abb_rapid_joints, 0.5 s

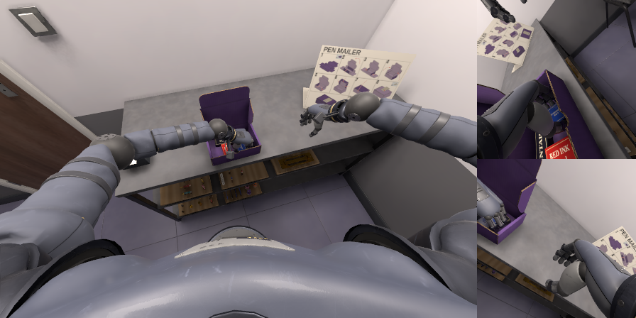R joints 71 72 -87 114 56 -48 38, 520 -300 973, 0 0 -100, 97 26 0, 44, tips 15 17 124, 21 76 126, 4 77 126, -13 77 122, -27 79 110. L joints 61 18 -93 78 66 -36 -15, 536 -45 821, 13 4 -99, -25 97 0, 37, tips 15 -18 124, 21 -70 125, 4 -71 125, -13 -71 122, -27 -67 109. Torso joints 767. Base. Head -3 60. Camera 116 -4 1461, 49 -3 -87, -5 -100 0
T_ROB_R: MoveAbsJ [71.4,71.8,-86.7,113.7,56.4,-47.7,38.1], vmax, fine, tool0;
T_ROB_R: g_MoveTo 44.0;
T_ROB_R: Set_thumb [14.9,17.2,124.4];
T_ROB_R: Set_index [21.3,75.9,125.6];
T_ROB_R: Set_middle [3.7,76.5,125.8];
T_ROB_R: Set_ring [-12.8,76.7,122.1];
T_ROB_R: Set_little [-27.3,78.7,109.6];
T_ROB_L: MoveAbsJ [61.3,18.2,-92.6,77.5,66.2,-36.0,-15.1], vmax, fine, tool0;
T_ROB_L: g_MoveTo 37.1;
T_ROB_L: Set_thumb [14.8,-18.3,124.2];
T_ROB_L: Set_index [21.0,-70.3,125.5];
T_ROB_L: Set_middle [3.6,-70.6,125.2];
T_ROB_L: Set_ring [-12.5,-70.6,121.7];
T_ROB_L: Set_little [-27.5,-67.0,109.1];
Set_torso [767.0];
Set_base [0.0,0.0,0.0];
Set_head [-3.0,60.3];

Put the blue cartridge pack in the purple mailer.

T_ROB_R: Set_thumb [14.8,16.8,124.4];
T_ROB_R: Set_index [21.3,75.5,125.6];
T_ROB_R: Set_middle [3.7,76.6,125.8];
T_ROB_R: Set_ring [-12.7,76.2,122.1];
T_ROB_R: Set_little [-27.3,78.9,109.6];
T_ROB_L: MoveAbsJ [61.1,18.0,-92.6,77.2,66.0,-35.8,-15.2], vmax, fine, tool0;
T_ROB_L: g_MoveTo 41.7;
T_ROB_L: Set_thumb [14.8,-15.4,124.4];
T_ROB_L: Set_index [21.0,-73.3,125.5];
T_ROB_L: Set_middle [3.5,-73.7,125.6];
T_ROB_L: Set_ring [-12.6,-72.8,121.9];
T_ROB_L: Set_little [-27.5,-69.9,109.1];
